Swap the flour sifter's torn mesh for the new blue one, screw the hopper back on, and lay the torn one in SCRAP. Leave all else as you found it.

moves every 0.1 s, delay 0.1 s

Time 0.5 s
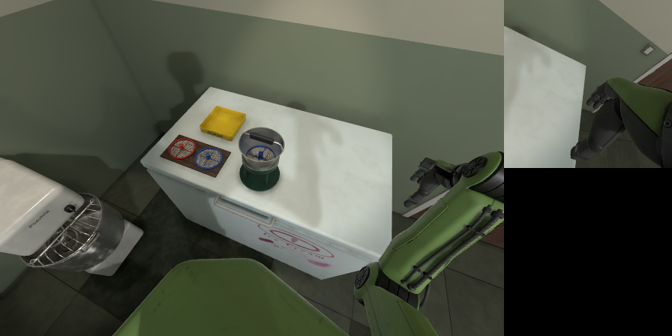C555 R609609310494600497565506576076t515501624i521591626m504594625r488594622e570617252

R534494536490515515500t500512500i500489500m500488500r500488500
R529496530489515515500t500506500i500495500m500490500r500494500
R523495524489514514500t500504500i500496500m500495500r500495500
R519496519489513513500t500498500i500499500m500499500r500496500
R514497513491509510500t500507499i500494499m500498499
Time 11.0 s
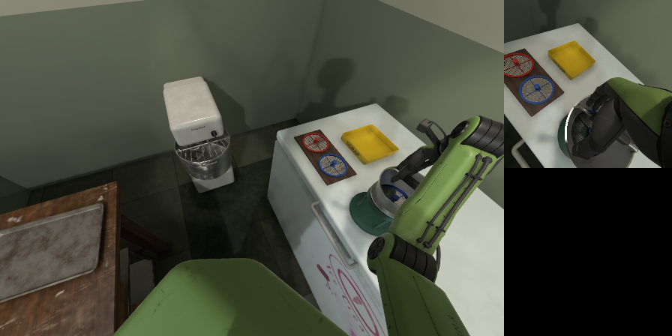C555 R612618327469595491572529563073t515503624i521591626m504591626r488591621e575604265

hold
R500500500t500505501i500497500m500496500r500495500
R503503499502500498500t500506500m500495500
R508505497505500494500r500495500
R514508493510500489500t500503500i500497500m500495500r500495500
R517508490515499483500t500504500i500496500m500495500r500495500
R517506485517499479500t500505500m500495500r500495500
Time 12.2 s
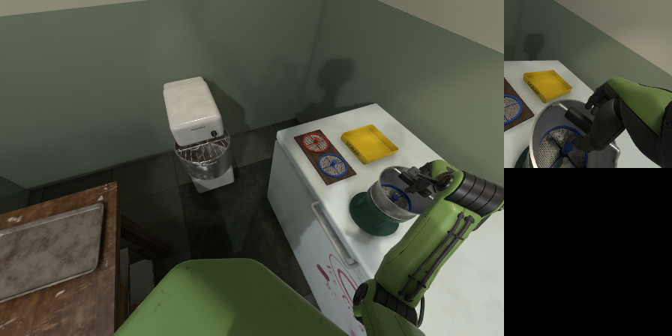C555 R623621320509597522571478567050t515515624i521582626m504577625r488577621e568622244

Rt500504500i500495500m500495500r500495500
Rt500504500i500495500m500495500r500495500
Rt500504500i500494500m500495500r500495500
Rt500504500i500494500m500495500r500495500
R500500500t500504500i500494500m500495500r500495500
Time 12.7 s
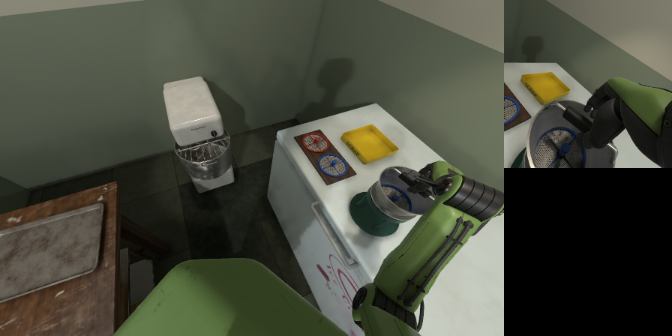C555 R623620320511597523571476567037t515520624i521574626m504570625r488570621e568622243

Rt500504500i500494500m500495500r500495500
Rt500504500i500494500m500495500r500495500
Rt500505500i500493500m500495500r500495500
Rt500505500i500493500m500495500r500495500
Rt500505500i500493500m500495500r500495500
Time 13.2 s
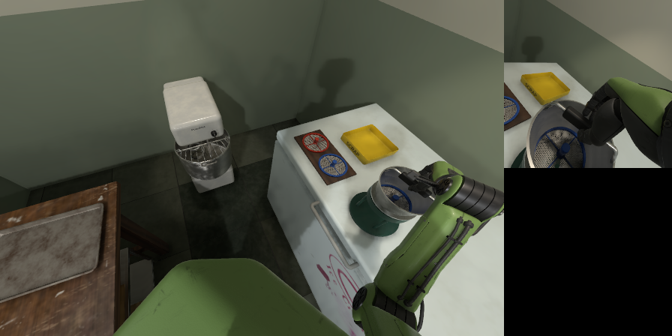C555 R623620320511597523571476567022t515526624i521565626m504562625r488562621e568622243

Rt500505500i500493500m500495500r500495500
Rt499500500m500495500r500495500
Ri500498499m500495500r500495500
Rt500504499i500495498m500499499r500494500
Rt501512497i499491497m500498498
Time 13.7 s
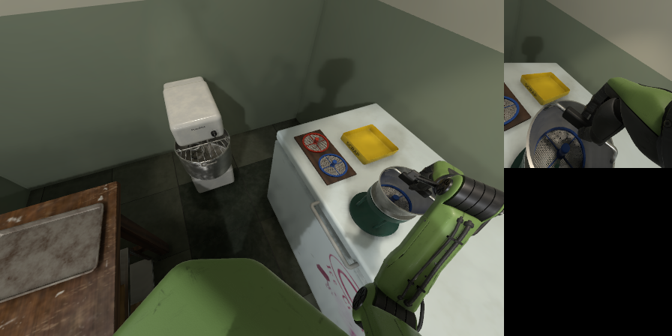C555 R623620320511597523571476567014t515528625i521559627m504556626r488554622e568622243

Rt502520494i499488496m500497497
Rt502524492i499486495m501495497r501496498
Rt502522493
Ri499486495r501495498
R499497500m500495498r500496498
R499493500
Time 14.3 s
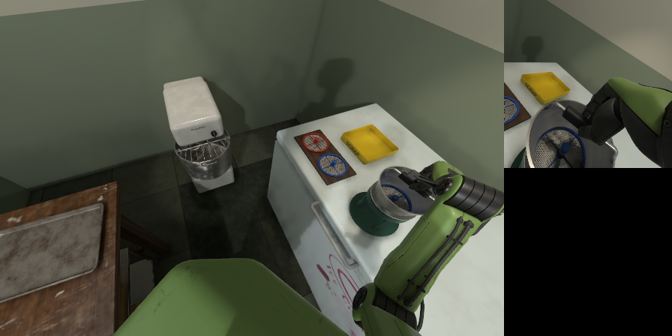C555 R623620320510597523571476567011t516531624i521558626m505556625r488552622e568622243

R500484500
R501476500
R500475500
R499481499
R499489500
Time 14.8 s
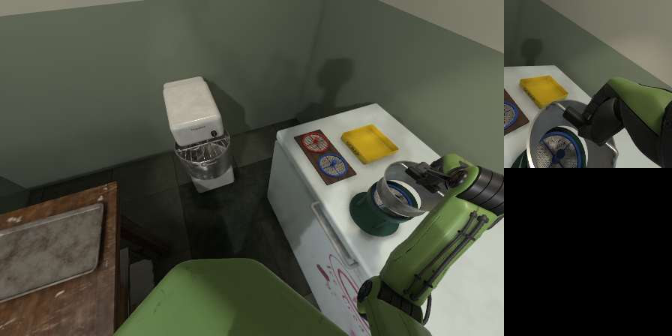C555 R623612320511597523571476567011t516530625i520558626m504555625r487551621e571620246

hold
R500499500
hold
R501499499501501500500t500522493m500497499
R505499499500502501500
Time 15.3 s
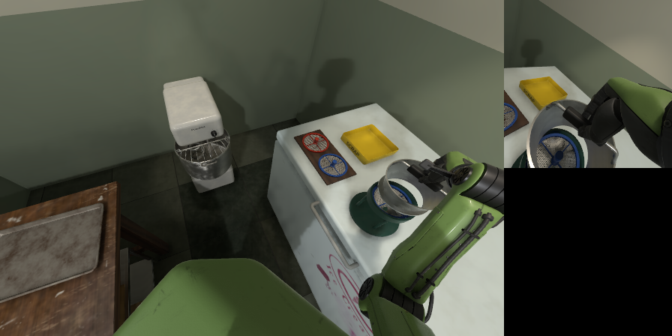C555 R623610320511597523571476566011t516530625i520558626m504555625r487551621e571619247

R513499498500505502500
R527499496500509503500
R541499493500513503500
R552499489500515503500
R558501487500515502500
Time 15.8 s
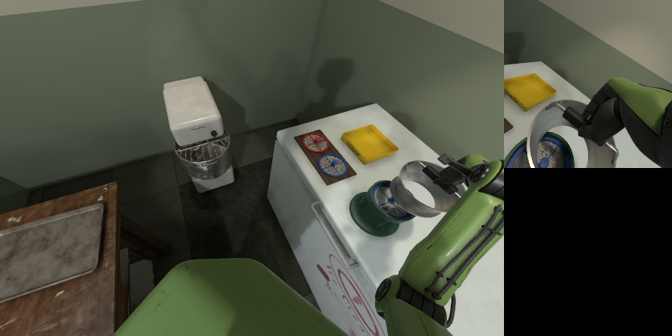C555 R636611318510597522581480555011t515530625i520558626m504555625r487551622e578615246

R559506486500514501500
R556513487500512500500
R550526488500510499500
R544537489500507499500
R535547490500505499500
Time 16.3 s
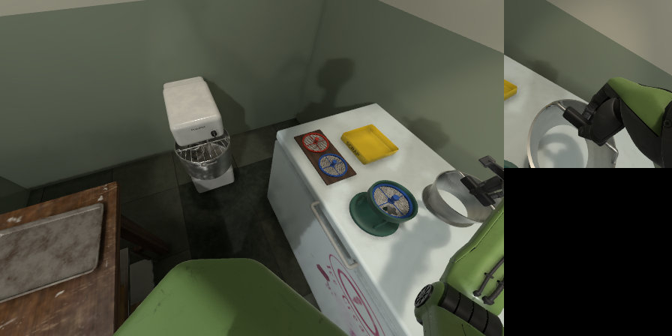C555 R664619312512597519591481537011t515530625i520558626m504555625r487551622e592607242

R527551492
R519553494
R513549495
R508539497
R504530498
